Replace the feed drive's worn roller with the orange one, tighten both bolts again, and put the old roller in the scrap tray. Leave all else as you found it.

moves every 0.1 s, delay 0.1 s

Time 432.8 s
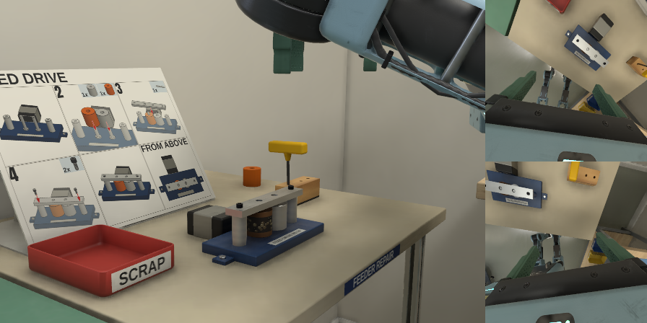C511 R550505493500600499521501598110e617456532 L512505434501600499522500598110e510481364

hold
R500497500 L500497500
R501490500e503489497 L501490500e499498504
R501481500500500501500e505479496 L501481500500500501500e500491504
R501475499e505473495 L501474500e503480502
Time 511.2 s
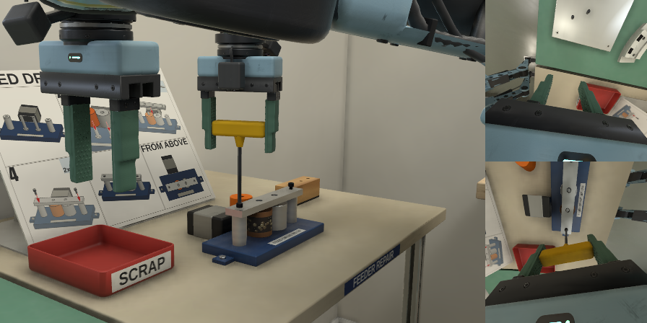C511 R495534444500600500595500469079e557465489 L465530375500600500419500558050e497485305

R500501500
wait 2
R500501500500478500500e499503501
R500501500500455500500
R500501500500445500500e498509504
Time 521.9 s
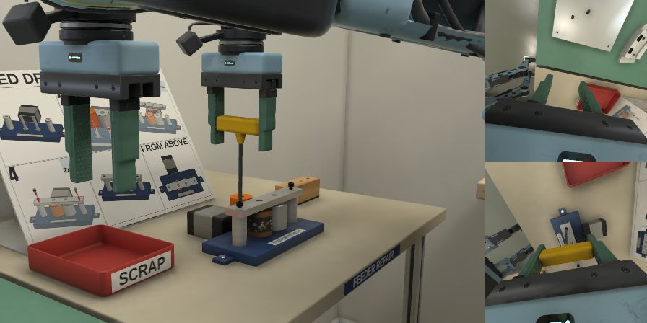C511 R495532443500600500429500571079e556475492 L465530375500600500419500558050e497484305

R500500500500555500500
R500499500500555500500e501491497
R500500500500556500500
R500500500499556500500
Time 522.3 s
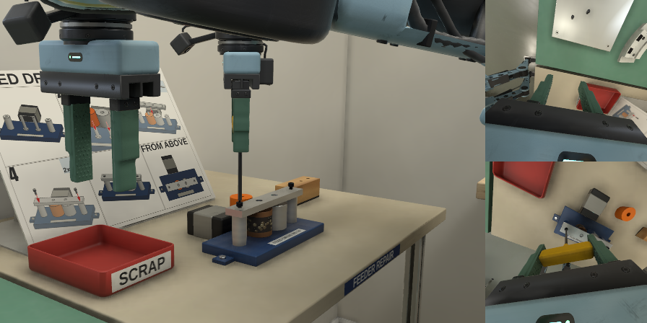C511 R495532443500600500504500600079e556472491 L465530375500600500419500558050e497485305

R500501501499556500500e501493499
R500500501500556500500
R500499501500555500500e502489495 Le500498500
R500501500499555500500
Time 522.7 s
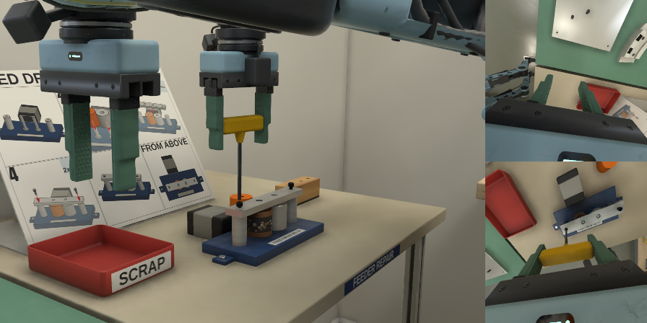C511 R495532443500600500576500565079e557469490 L465530375500600500419500558050e497484305

R500499501500556500500
R500498501500556500500e502489495
R501500500500552500500
R500501500500533500500
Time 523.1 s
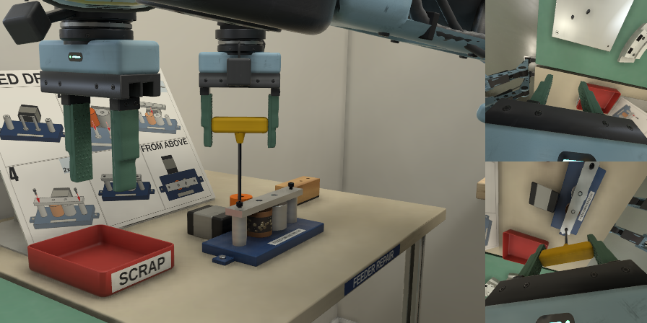C511 R495532444500600500599500488079e558465489 L465530375500600500419500558050e497484305

R500504500
R500504500499502500500
R500504500
R500503500
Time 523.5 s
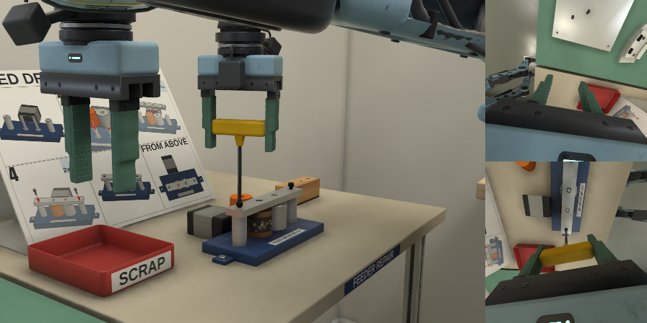C511 R495533444500600499595500469079e558464488 L465530375500600500419500558050e497484305

R500501500501500500500
hold
hold
R500501500500477500500e499503501
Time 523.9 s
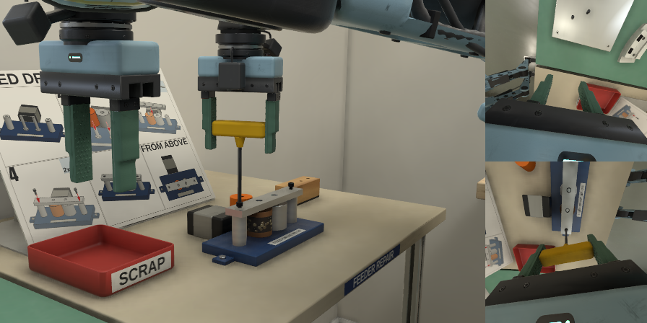C511 R495534444500600500595500469079e558464488 L465530375500600500419500558050e497484305

R500501500500454500500
R500501500500445500500e498510505
R500501500500444500500
R500501500500444500500e498508503
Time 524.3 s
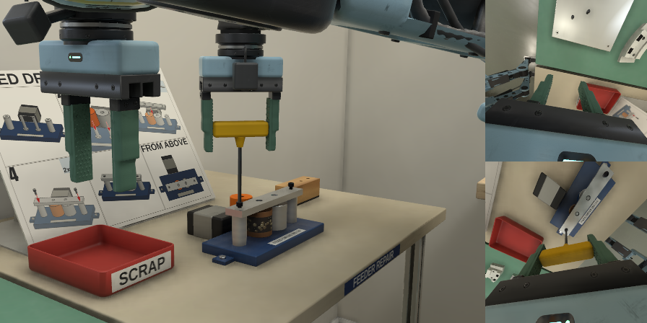C511 R495534443500600500595500531079e557467489 L465530375500600500419500558050e497484305

R500501500500444500500
R500501500500444500500
R500501499500444500500e498508502
R500501499500443500500
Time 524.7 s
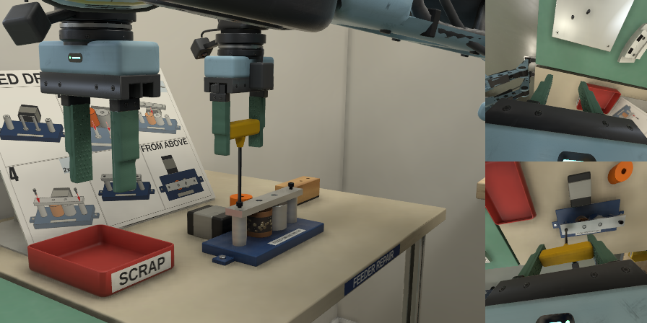C511 R495534443500600500542500591079e557471491 L465530375500600500419500558050e497483305

R500501499501443500500
R500501499501444500500e499506501
R500501500500444499500
R501501500500444499500
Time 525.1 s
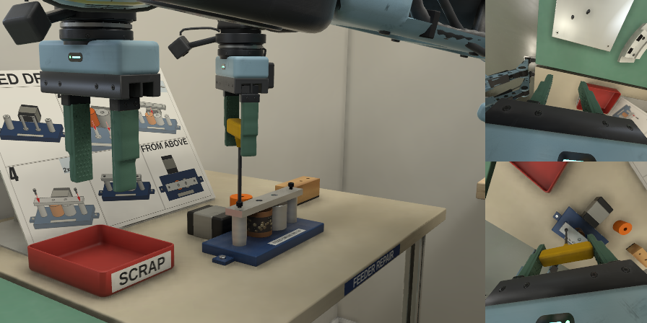C511 R495534443500600500461500592079e556474492 L465530375500600500419500558050e497484305

R501501500500444500500e499506502
R501501500500444500500
R501501500500445500500
R501501500500445500500e499504501
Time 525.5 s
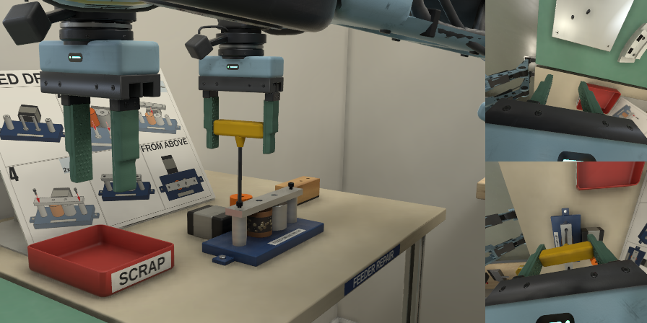C511 R495533443500600500406500534079e556476493 L465530375500600500419500558050e497483305

R501501500500444499500
R501501500500444499500
R501501500500444500500e499505501
R501501501500444500500
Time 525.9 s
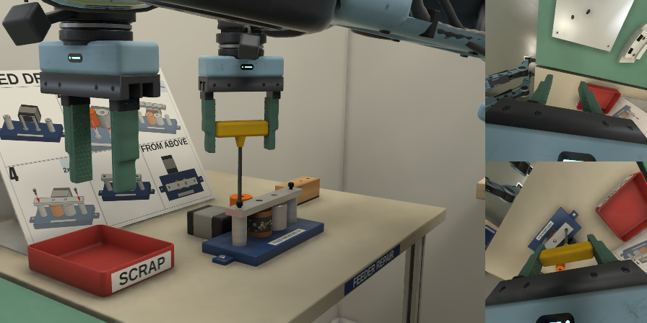C511 R496533443500600500411500454079e555479493 L465530375500600500419500558050e497483305

R500501501500444500500
R500501501501444499500e500504500
R500501501501444499500
R500501501500445500500e499503500
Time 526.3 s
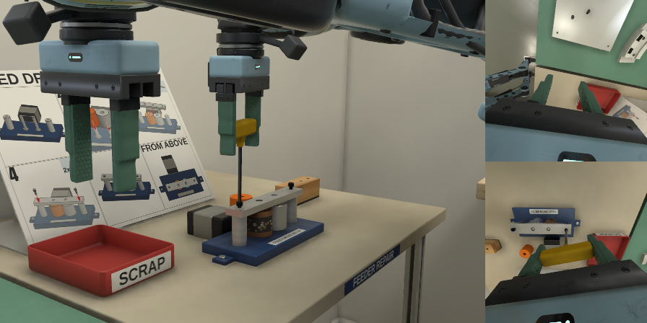C511 R496533443500600500474500403079e555481493 L465530375500600500419500558050e497483305

R500501501500448500500
R500498500500467500500
R500494500500492500500
R500493500500521500500e501492499
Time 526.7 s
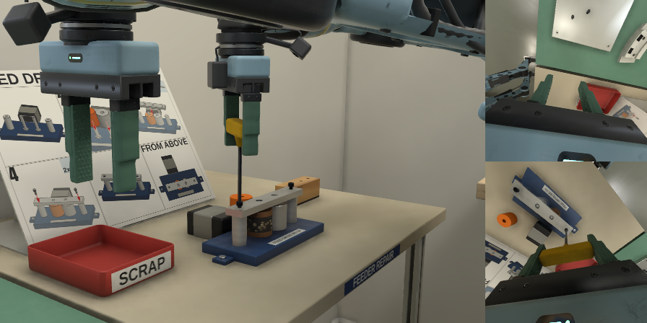C511 R496533443500600500533500405079e555482494 L465530375500600500419500558050e497483305

R501496500500544500500e501491499
R501500500500554500500
R500501500500555500500
R499500500500555500500e500497499
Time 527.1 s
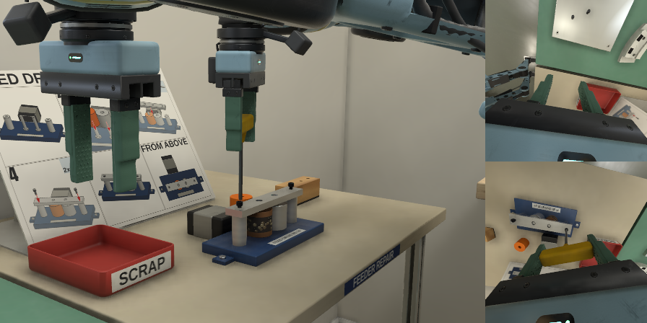C511 R496532443500600500471500404079e555480493 L465530375500600500419500558050e497483305

R500500499500556500500
R500499499500556500500e501494499
R500499499500555500500
R500500500500555500500e501494499
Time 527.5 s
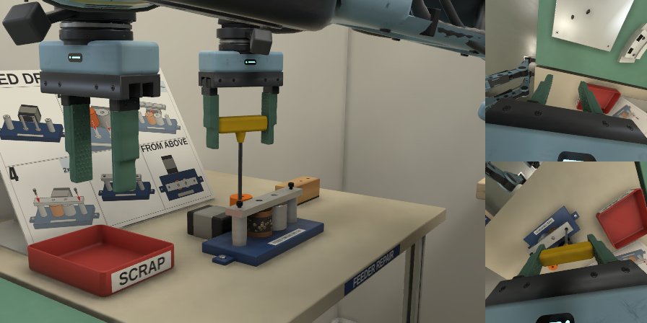C511 R496532443500600500410500456079e555478493 L465530375500600500419500558050e497483305

R500500500500556500500
R500500500499556500500e501493499
R500500500499556500500
R499500500500556500500
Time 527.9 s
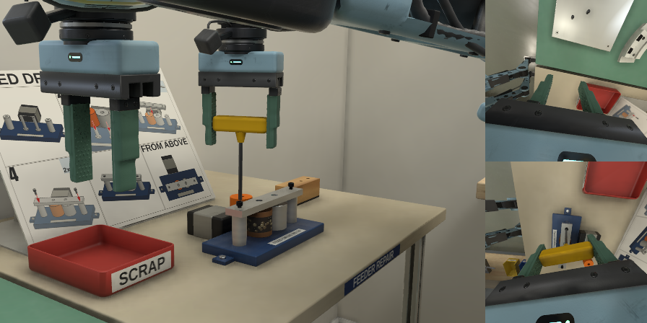C511 R496532443500600500407500536079e556476492 L465530375500600500419500558050e497484305

R499500500500556500500e501494498
R500500500500555500500
R500500500499555500500e501492498
R500500500499556500500
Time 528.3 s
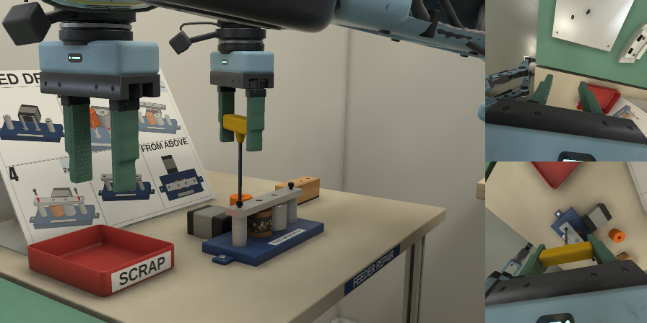C511 R495532443500600500463500593079e556473492 L465530375500600500419500558050e497483305

R499499501500556500500
R500501500500556500500e501492497
R500500500500556500500 Le499503500
R500499500499555500500
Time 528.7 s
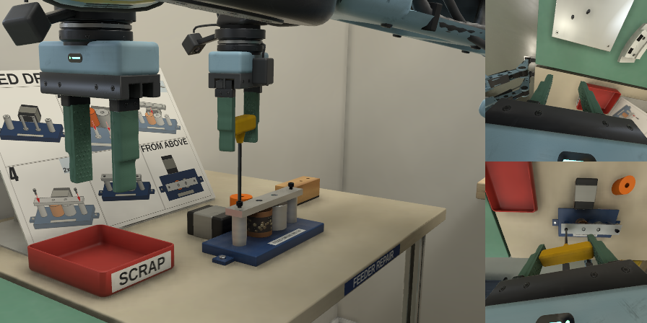C511 R495532443500600500544500590079e557470491 L465530375500600500419500558050e497483305

R500500501499555500500e502492498
R500499501500556500500
R501500501500556500500e502487494
R500500501500556500500
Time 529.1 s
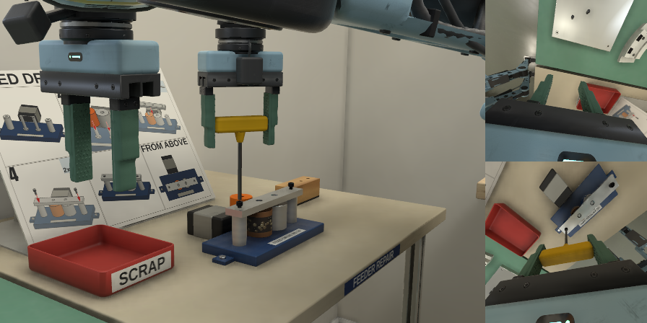C511 R495532443500600500596500529079e557466490 L465530375500600500419500558050e497484305

R500499500500552500500
R500501500500533500500
R500503500
R500504500
